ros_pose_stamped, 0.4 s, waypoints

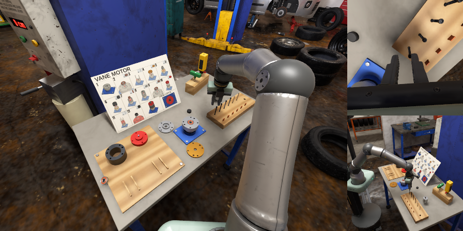R 649 -44 110, 8 -2 -100, -10 -100 1, 21. Base. Head 2 45. Camera 14 153 645, 70 3 -71, 4 -100 0
pose: {position: {x: 0.6487, y: -0.0440, z: 0.1095}, orientation: {x: 0.998, y: -0.049, z: 0.040, w: 0.007}}
gripper: {position: 0.0207}
base: {forward: 0.0000, left: 0.0000, turn_left: 0.000}
head: {pan: 0.038, tilt: 0.788}

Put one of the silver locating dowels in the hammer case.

pose: {position: {x: 0.7226, y: -0.1367, z: 0.1153}, orientation: {x: 0.990, y: -0.119, z: 0.070, w: 0.010}}
base: {forward: 0.0000, left: -0.0001, turn_left: 0.000}
head: {pan: 0.035, tilt: 0.789}
